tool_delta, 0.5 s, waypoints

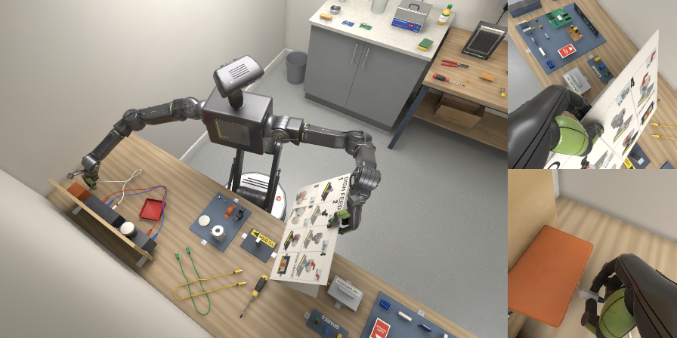R -938 1305 714, 1 91 -41, -79 26 56, 0, tips 18 35 106, 19 56 108, 7 45 62, -10 44 55, -22 42 50. L 220 960 356, -70 72 1, -51 -50 70, 0, tips 22 -46 121, 23 -59 124, 6 -52 122, -10 -43 56, -22 -42 51. Base. Camera 1364, -5 85 53, 100 5 0

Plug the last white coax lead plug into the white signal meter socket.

R506499501500500500499t504526481i505476480m500500501r500500500l500499500 L499501499499500500500t497460467i496526486m498518488r500499500l501501501 B500500500
